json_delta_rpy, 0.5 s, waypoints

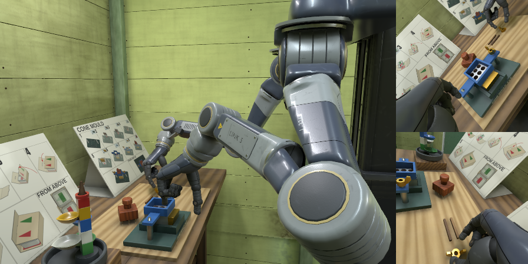R 528 -189 57, -29 24 -93, 65 76 0, 18, tips 15 23 124, 15 70 125, 6 44 74, -10 40 66, -22 40 59. L 347 152 140, 0 0 -100, -94 35 0, 53, tips 15 0 124, 15 -93 125, 6 -43 74, -10 -40 66, -21 -39 60. Base. Camera 166 764 427, 21 -96 -18, -98 -22 -1

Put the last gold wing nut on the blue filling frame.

{"right": {"position": {"x": 0.9, "y": 0.4, "z": -9.7}, "grip": 0.16, "thumb": {"thumb_x": -1.0, "thumb_y": 4.0, "thumb_z": 0.0}, "index": {"index_x": 0.0, "index_y": -4.0, "index_z": 0.0}, "middle": {"middle_x": -0.2, "middle_y": -0.4, "middle_z": -0.5}, "ring": {"ring_x": -0.1, "ring_y": -0.4, "ring_z": -0.5}, "little": {"little_x": 0.7, "little_y": 0.1, "little_z": -0.6}}, "left": {"position": {"x": 0.0, "y": -0.1, "z": 0.0}, "thumb": {"thumb_x": 0.0, "thumb_y": 0.3, "thumb_z": 0.0}, "index": {"index_x": 0.3, "index_y": -0.6, "index_z": 0.0}, "middle": {"middle_x": 0.0, "middle_y": -0.1, "middle_z": -0.7}, "ring": {"ring_x": -0.1, "ring_y": 0.1, "ring_z": -0.9}, "little": {"little_x": 0.2, "little_y": 0.1, "little_z": 0.0}}, "base": {"forward": 0.2, "left": 0.0, "turn_left": 0.0}}
